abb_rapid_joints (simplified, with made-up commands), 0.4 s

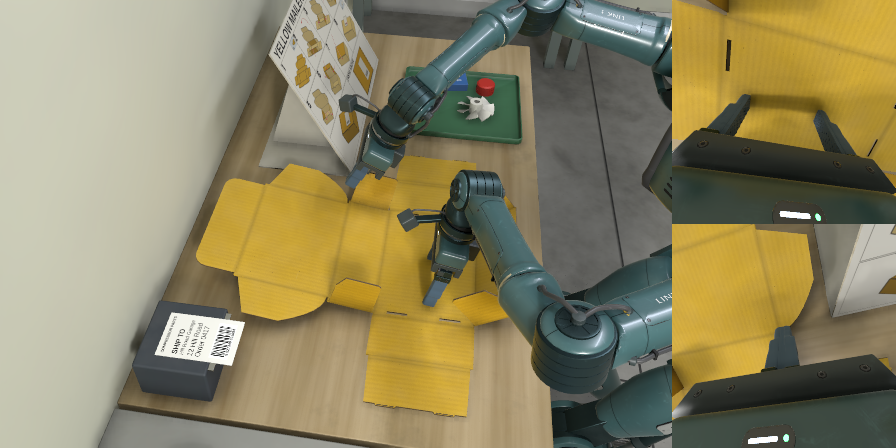R joints 101 12 -112 70 -96 62 62, 632 -49 69, 44 0 -90, 0 -100 0, 0. L joints 87 35 -95 106 -106 81 73, 471 112 16, 21 0 -98, 0 -100 0, 90. Torso joints 291. Base. Camera 504 871 909, 12 -69 -72, -99 -17 0
T_ROB_R: MoveAbsJ [101.4,11.6,-111.6,69.6,-96.1,62.3,62.5], v10, fine, tool0;
T_ROB_R: g_MoveTo 0.0;
T_ROB_L: MoveAbsJ [87.1,34.7,-95.1,106.2,-105.8,80.6,73.3], v10, fine, tool0;
T_ROB_L: g_MoveTo 89.6;
Set_torso [291.1];
Set_base [0.0,0.0,0.0];

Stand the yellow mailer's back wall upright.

T_ROB_R: MoveAbsJ [107.3,15.2,-113.2,82.9,-97.4,63.8,71.5], v150, fine, tool0;
T_ROB_L: MoveAbsJ [86.3,33.9,-96.2,105.1,-106.5,80.5,72.9], v20, fine, tool0;
T_ROB_L: g_MoveTo 90.3;
Set_torso [289.6];
Set_base [-0.1,0.0,0.0];
